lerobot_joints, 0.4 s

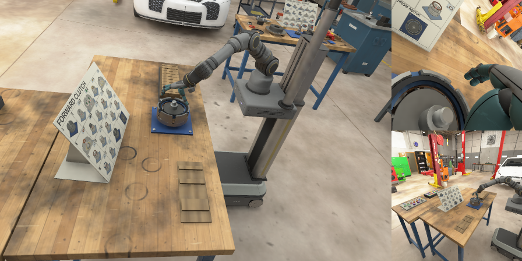R joints -28 48 15 65 -52 63 89, 571 267 992, 0 0 -100, 87 -50 0, 81, tips 13 -27 94, 17 104 94, 3 105 95. Torso joints 588. Base. Camera 687 1273 1660, -19 -75 -63, -98 10 17
{"j1.pos": -28.0, "j2.pos": 47.7, "j3.pos": 14.9, "j4.pos": 64.6, "j5.pos": -51.8, "j6.pos": 62.8, "j7.pos": 89.4, "grip.pos": 100, "thumb_x.pos": 13.1, "thumb_y.pos": -26.6, "thumb_z.pos": 93.5, "index_x.pos": 17.4, "index_y.pos": 104.5, "index_z.pos": 94.2, "middle_x.pos": 3.4, "middle_y.pos": 104.9, "middle_z.pos": 95.4, "t1.pos": 587.5, "forward.pos": 0.0, "left.pos": 0.0, "turn_left.pos": 0.0}

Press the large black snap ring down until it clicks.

{"j1.pos": -28.5, "j2.pos": 49.8, "j3.pos": 13.9, "j4.pos": 65.6, "j5.pos": -52.7, "j6.pos": 60.5, "j7.pos": 91.6, "grip.pos": 100, "thumb_x.pos": 13.1, "thumb_y.pos": -23.6, "thumb_z.pos": 95.0, "index_x.pos": 17.4, "index_y.pos": 99.9, "index_z.pos": 97.3, "middle_x.pos": 3.4, "middle_y.pos": 101.3, "middle_z.pos": 97.5, "t1.pos": 587.5, "forward.pos": 0.0, "left.pos": 0.0, "turn_left.pos": 0.0}
